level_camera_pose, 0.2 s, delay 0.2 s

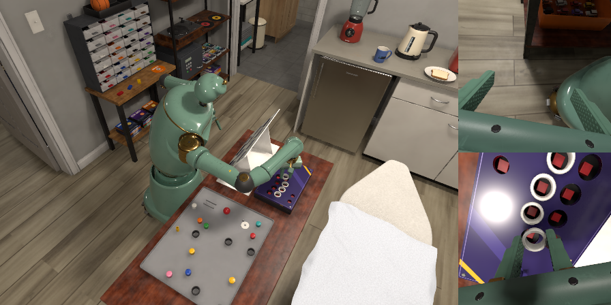R 319 1123 963, -1 100 0, -100 -1 -8, 33. L -69 1372 1570, 45 77 -45, -71 0 -70, 110. Base. Camera 1930, 2 71 71, 100 -3 0
R580781491499600500400499492033 L483843643545577455429500430110 B500500500

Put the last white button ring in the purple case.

R582782493500600500400500492000
